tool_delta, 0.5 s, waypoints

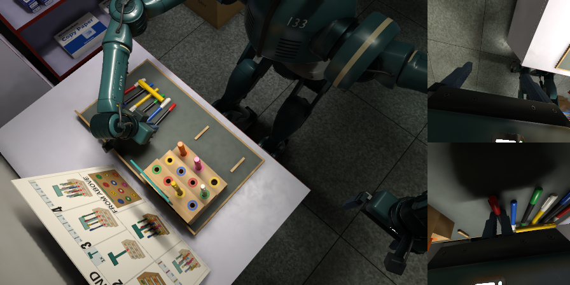R -206 794 347, 29 88 37, -79 0 62, 10. L 329 636 44, 0 100 0, -72 0 69, 110. Base. Camera 824, -2 94 35, 100 2 0

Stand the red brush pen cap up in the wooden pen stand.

R472453400501560506490 L500500500 B500500500
